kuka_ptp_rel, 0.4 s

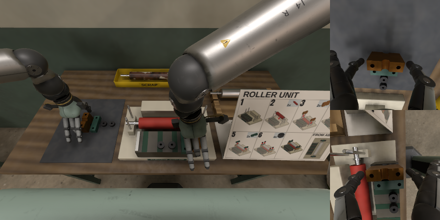R joints 126 11 -111 136 -70 23 28, 323 -107 107, 0 -27 -96, -100 0 0, 99, tips 0 -59 145, 23 100 131, 0 57 147, -23 103 129. L joints 119 64 -133 116 -71 4 -42, 442 373 17, -1 1 -100, 100 -1 -1, 100, tips 0 61 146, 23 -103 129, 0 -57 147, -23 -103 129. Torso joints 712. Base. Head 0 55. Camera 127 2 558, 57 0 -82, 0 -100 0

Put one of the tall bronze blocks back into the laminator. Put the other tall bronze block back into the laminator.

R: PTP_REL {A1 -0.49, A2 -0.27, A3 -0.43, A4 -0.19, A5 0.12, A6 -0.65, A7 0.01}
R: GRIP(77.0)
R: SET_thumb({thumb_x 0.0, thumb_y 7.3, thumb_z -0.7})
R: SET_middle({middle_x 0.0, middle_y -7.4, middle_z -0.1})
L: PTP_REL {A1 -1.56, A2 0.21, A3 1.25, A4 -0.32, A5 -0.17, A6 -0.59, A7 -0.24}
L: GRIP(78.0)
L: SET_thumb({thumb_x 0.0, thumb_y -7.1, thumb_z -0.2})
L: SET_middle({middle_x 0.0, middle_y 6.9, middle_z -0.1})
